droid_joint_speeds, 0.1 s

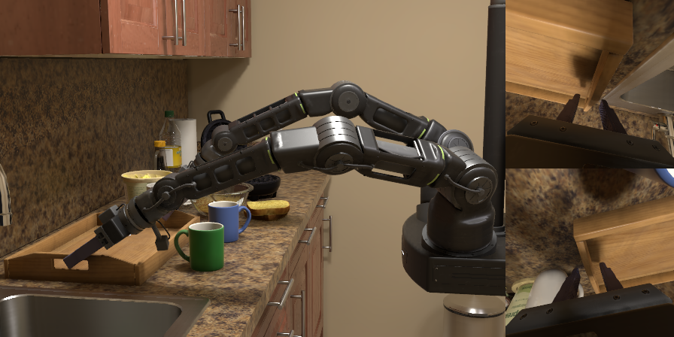R joints -26 62 -27 59 -9 28 19, 809 -76 52, 63 0 -78, 0 100 -1, 44. L joints 26 59 22 54 -40 13 -1, 860 374 56, 83 0 -56, 0 100 0, 44. Torso joints 575. Camera 223 1633 455, 20 -97 -16, -98 -20 -1

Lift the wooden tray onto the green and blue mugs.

[0.12, 0.21, 0.05, -0.28, 0.02, 0.04, -0.02, 0.60, -0.01, 0.25, 0.09, -0.31, 0.00, 0.07, -0.14, 0.60, 0.000]
